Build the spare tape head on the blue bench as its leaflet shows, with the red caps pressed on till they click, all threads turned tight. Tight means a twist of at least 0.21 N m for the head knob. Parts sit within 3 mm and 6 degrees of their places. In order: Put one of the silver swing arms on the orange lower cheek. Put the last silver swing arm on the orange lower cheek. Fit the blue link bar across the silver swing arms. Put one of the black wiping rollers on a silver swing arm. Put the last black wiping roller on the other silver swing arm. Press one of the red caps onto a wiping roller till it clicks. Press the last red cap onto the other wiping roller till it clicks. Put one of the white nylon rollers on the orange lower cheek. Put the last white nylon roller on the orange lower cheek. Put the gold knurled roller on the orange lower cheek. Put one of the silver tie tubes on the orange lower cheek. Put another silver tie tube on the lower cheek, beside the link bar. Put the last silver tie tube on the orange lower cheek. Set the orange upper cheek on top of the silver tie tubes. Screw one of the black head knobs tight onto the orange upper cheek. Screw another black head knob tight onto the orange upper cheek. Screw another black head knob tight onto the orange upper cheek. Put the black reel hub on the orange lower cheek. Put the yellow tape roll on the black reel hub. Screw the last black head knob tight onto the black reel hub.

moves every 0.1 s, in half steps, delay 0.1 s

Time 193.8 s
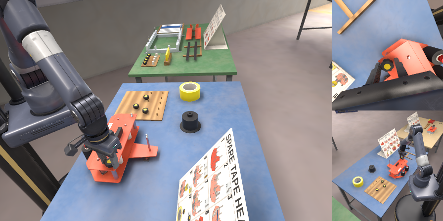C538 R438633355500600501407499536039e399508389

R499500502500398500500
R499500502501398498500
R499498502501400498500
R500498500500400500500
R500498500500398500500
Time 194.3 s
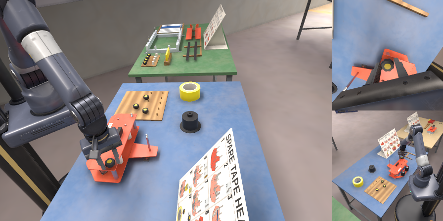C538 R438634355500600501417501444039e399508389

R499500502500398500500
R499500502500398500500
R499500502500398500500
R500498500500398500500
R500498500498396499500
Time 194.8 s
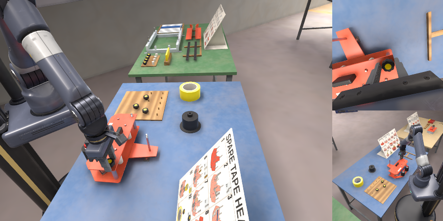C538 R439634355500600501499501400039e399508389

R499500502498396499500
R499500502500400500500
R500498500500400500500
R500498500500398500500
R497498501500406500500
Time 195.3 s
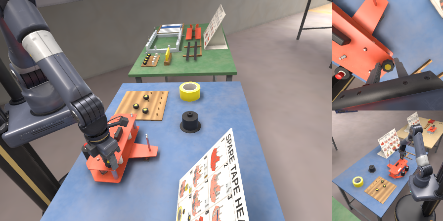C538 R439634355500600500583500444039e399508389

R499500502500440500500
R499500502500480500500
hold
R500498500500500500461
hold
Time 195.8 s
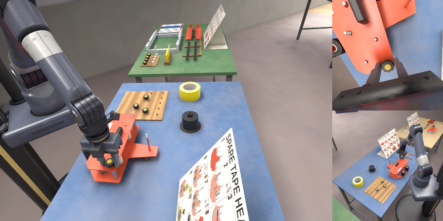C538 R439634355500600501599500486039e399508389

R499500502
hold
R499500502500508500500
R499500502500544500500
R499500502500582500500
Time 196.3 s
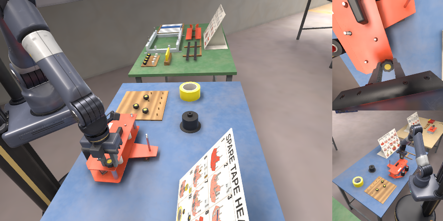C538 R439633355500600501599501484030e399508389

R499500502500598500500
R499500502500602500500
R499500502500602500500
R499500502500600500500
R499500502500600500500
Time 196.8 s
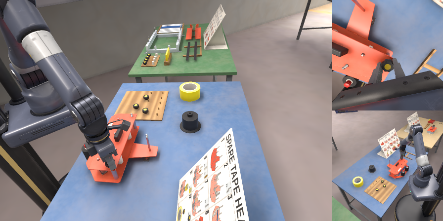C538 R439633354500600501550501414030e399508389

R499500502499602502500
R498500504499602502500
R498500504500602500500
R498500504500600500500
R498500504500600500500
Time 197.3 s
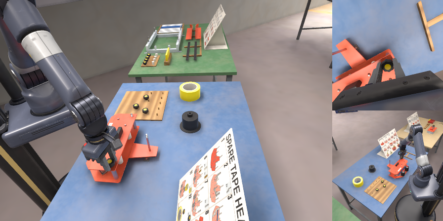C538 R439634354500600501457501410030e399508389

R498500504499604502500
R498500504499604502500
R498500504500600500500
R498500504500600500500
R498500504501600503500
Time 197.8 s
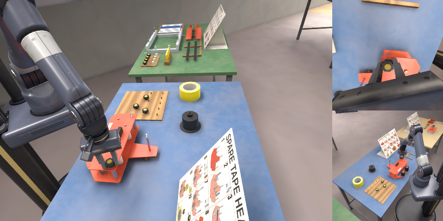C538 R439634354501600500401501484030e399508389

R500500504502600501500
R500500504502600501500
R500500504502600501500
R500500504502602501500
R500500504502600501500
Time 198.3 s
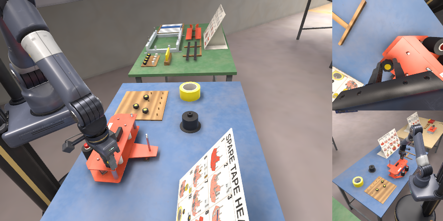C538 R438634354500600500430500571030e399508389

R500500504502586501500
R501500503502570501500
R501500503502550501500
R501500503502534501500
R501500503500520500500
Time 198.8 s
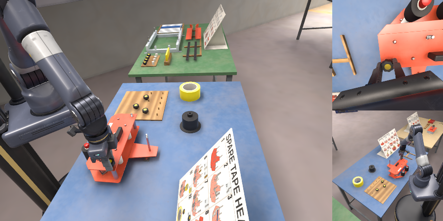C538 R438634354500600500494500600030e399508389

hold
hold
R499500502500500500500
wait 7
R499498502500500500510
hold
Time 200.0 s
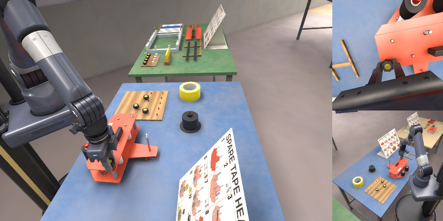C538 R438634354500600500502500600030e399508389

hold
R500500500
hold
R501480503500502500500
R499448506501500498500
R501438537501484498500
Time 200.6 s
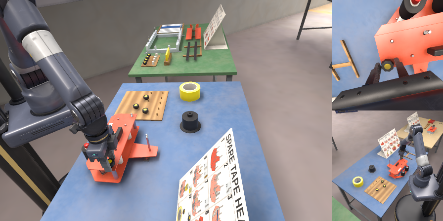C538 R439632354499600500503500600040e399507390

R503448579500458500508
R504470611499440502500
R502486624500434500500
R503496626502432501500
R505498627502430501500
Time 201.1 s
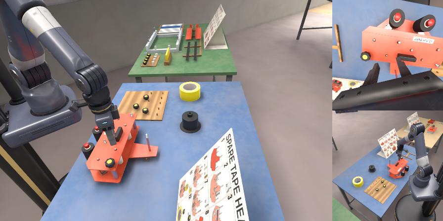C538 R439621376500600500463500593048e393497405

R503502626502432501500
R503504626503432499500
R504508624503432499500
R504514624501432498500
R504524624500432500500
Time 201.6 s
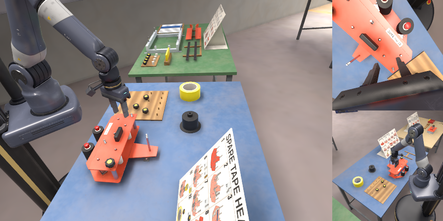C538 R440622411500600500414500551048e393494421

R505536623502434501500
R504548616503438499500
R505558614503438499500
R503562608502440501500
R502562606502442501500
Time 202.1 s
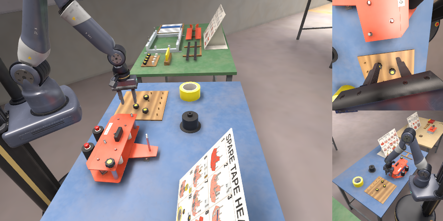C538 R441632443500600499400500491048e402499438

R504558590503452499500
R503550563503466499500
R502534535503480499500
hold
R499502502
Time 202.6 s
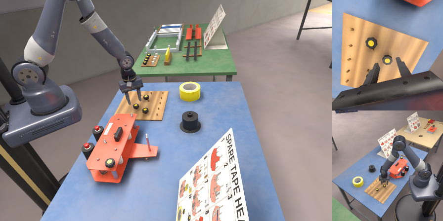C538 R442646464500600500411500454048e412509452

hold
hold
hold
R499500497
R500500496
hold
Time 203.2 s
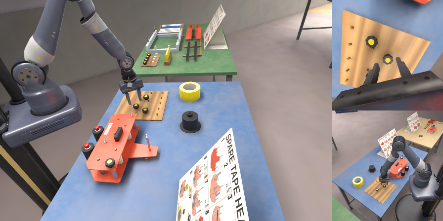C538 R442647464500600501411500454048e412509452

hold
R498502499
R498520499
R498540499
R500540500
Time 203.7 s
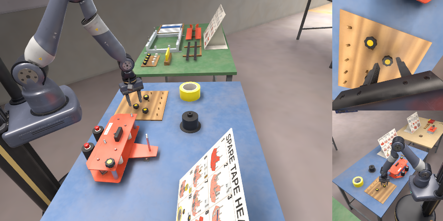C538 R442650464500600501411500454048e414511453

R500530500
R500516500
hold
hold
R498498499500500500460
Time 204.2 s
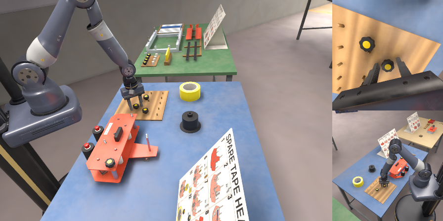C538 R442656464500600501411500454048e419516455

R498498499500500500460
R499498497500500500460
R499498497500500500466
hold
R500500500
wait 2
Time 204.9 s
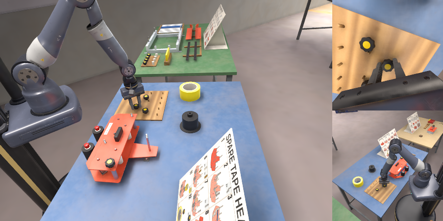C538 R442656464500600500411500454031e418516454

R498468499
R497438494500494500500
R492428468500474500500
R488434442500454500500
R486444429500442500500
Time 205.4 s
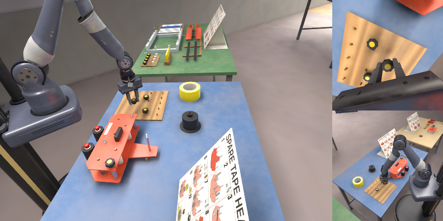C538 R441643459500600501419500442031e411508450

R484454424497434501500
R483460421497434501500
R484462419500432500500
R483466421500432500500
R485470422497434501500
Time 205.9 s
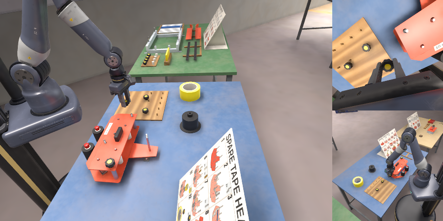C538 R437631438500600501468501405031e400497435

R485476422497434501500
R486482420500432500500
R485484422500432500500
R483486421497434501500
R485486422497434501500
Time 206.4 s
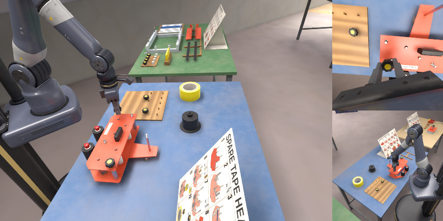C538 R433626417500600501530501405031e392493424

R486486420498432499500
R486486420498432499500
R485488422497434501500
R485496422497434501500
R486504424500434500500
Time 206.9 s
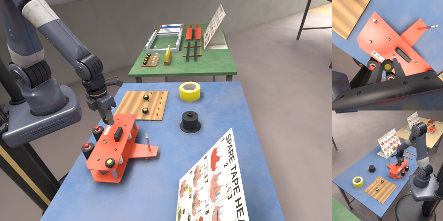C538 R429622395500600500581500441031e387492415

R488506433500440500500
R490508447497454501500
R495504470497474501500
R498500490
R500500500500498500500
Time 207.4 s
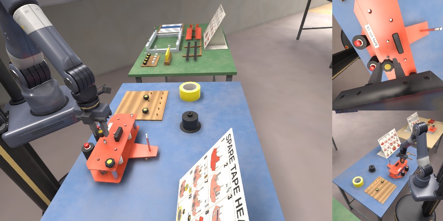C538 R426624381500600500598500478031e388494407

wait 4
R499500502
hold
hold
hold
R501516503
R501532503
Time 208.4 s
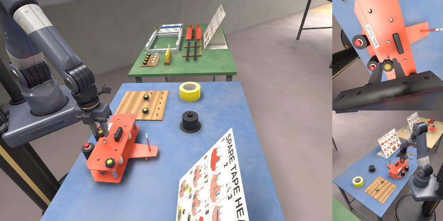C538 R426624382500600500598500479031e388494407

R499532502
R497522501
R500518500
R500516500
R500508500
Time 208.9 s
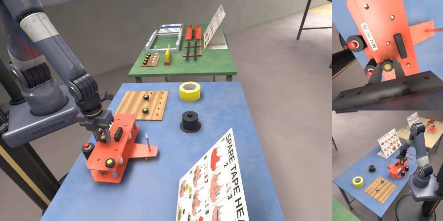C538 R426632382499600500598501479031e393498404

hold
hold
R499502502500544500500
R499502502498590499500
R499502502498606499500
R499502502501608498500
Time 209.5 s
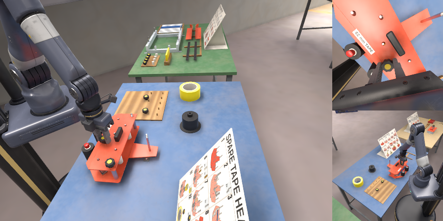C538 R426632382500600500586500448031e394498404

R499502502501608498500
R499502502498606499500
R499502502498608499500
R499502502500608500500
R499502502500608500500
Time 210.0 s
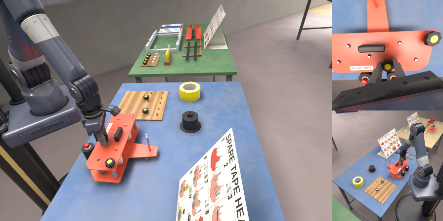C538 R426632382500600500503500400031e394498403

R499502502498606499500
R498502504498608499500
R498502504500608500500
R500502504500608500500
R500502504500606500500
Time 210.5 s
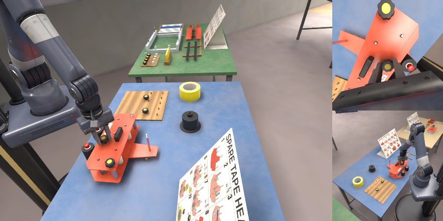C538 R426632381500600500416500445031e394498403

R500502504501608498500
R500502504501608498500
R500502504501606498500
R501502503501608498500
R501502503499608497500
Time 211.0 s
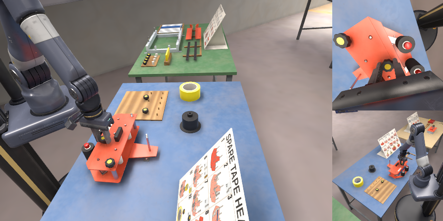C538 R426632381499600500409500541031e394498403

R501502503499608497500
R501502503499606497500
R501502503498606499500
R501502503500608500500
R501502503498602499500
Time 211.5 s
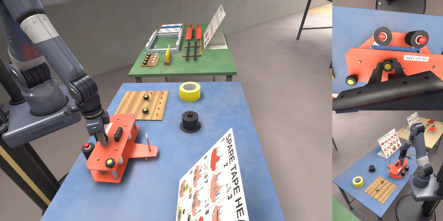C538 R426632381500600500486500599031e394498403

R501502503498562499500
hold
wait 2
R500500500500500500500
hold
hold
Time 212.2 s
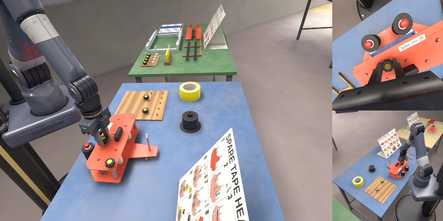C538 R426632382500600500533500594031e394498403

hold
R499500502500500500510
R499500502500500500508
hold
hold
R500500500500484500500
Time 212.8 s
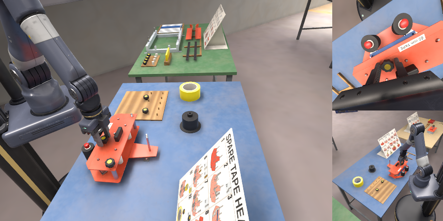C538 R426632382500600500533500594039e394498403

R502500501500442500500
R502500501500406500500
R500500500500392500500
R500500500500388500500
R499500502500388500500
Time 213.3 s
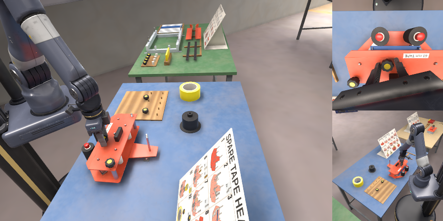C538 R426633382500600500474500597039e394499403

R499500502500390500500
R500500500500392500500
R500500500500390500500
R500498500500390500500
R499498502500390500500
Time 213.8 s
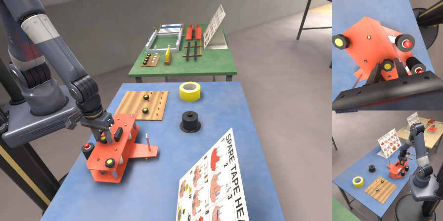C538 R426633382500600500403500526039e394499403

R499500502500390500500
R500500500499390502500
R500500500499390502500
R500500500500390500500
R497500501500390500500
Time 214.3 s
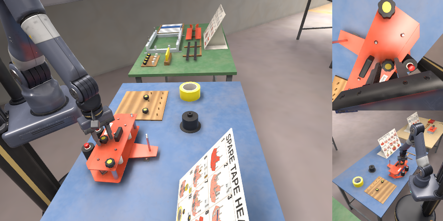C538 R426633382500600500429500429039e394499403

R497498501500390500500
R500498500499390502500
R500500500499390502500
R500500500500392500500
R500500500500388500500
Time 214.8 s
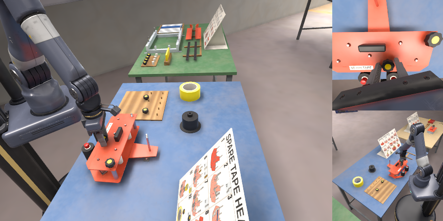C538 R426633382500600500525500403039e394499403

R499500502500390500500
R499500502499388502500
R500498500499390502500
R500498500500392500500
R500500500500390500500
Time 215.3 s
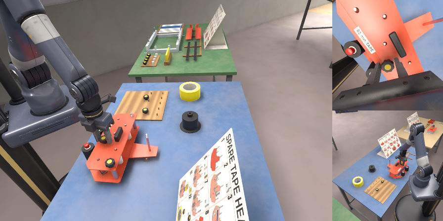C538 R426633382500600500596500474039e394499403

R499500502500408500500
R499500502500450500500
hold
hold
R500498500500502500461
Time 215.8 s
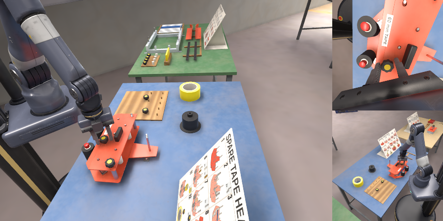C538 R426633382500600500593500537039e394499403

hold
R500500500500500500500
hold
R502500501500516500500
R502500501500560500500
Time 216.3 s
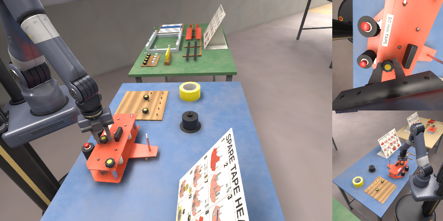C538 R426633382500600500593500536030e394498403

R500500500500596500500
R500500500500610500500
R500500500500610500500
R500500500500610500500
R500500500498610499500
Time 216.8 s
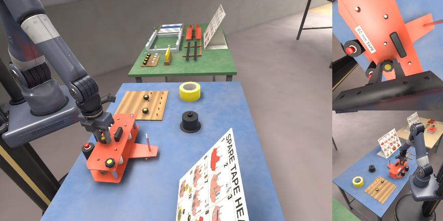C538 R426633382500600500590500457030e394499403

R499500502498610499500
R499500502498610499500
R499500502498610499500
R499500502498610499500
R499500502498610499500
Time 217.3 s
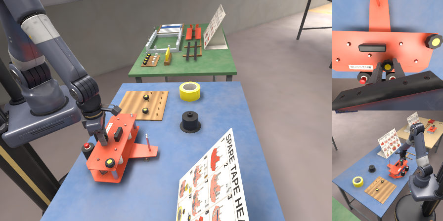C538 R426633382500600500508500400030e394499403

R498500504498610499500
R498500504498612499500
R498500504500610500500
R498500504500608500500
R498500504500610500500
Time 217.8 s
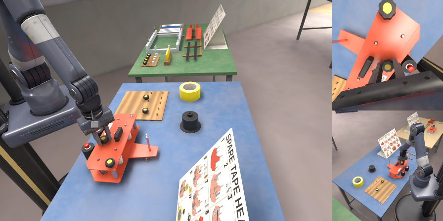C538 R426633381500600500417500444030e394499403

R500500504500610500500
R500500504500610500500
R500500504501610498500
R500500504501610498500
R502500505500610500500
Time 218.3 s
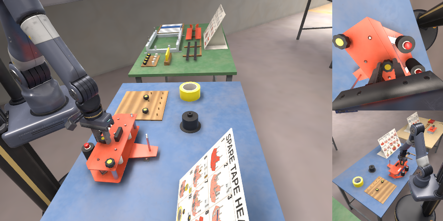C538 R426633381500600500410500543030e394499403

R502500505498608499500
R503500504499608497500
R503500504499610497500
R503500504498610499500
R503500504498594499500
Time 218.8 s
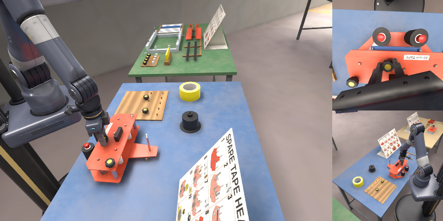C538 R426633381500600500491500600030e394499403

R504500502498550499500
hold
hold
R500500500500500500500
hold
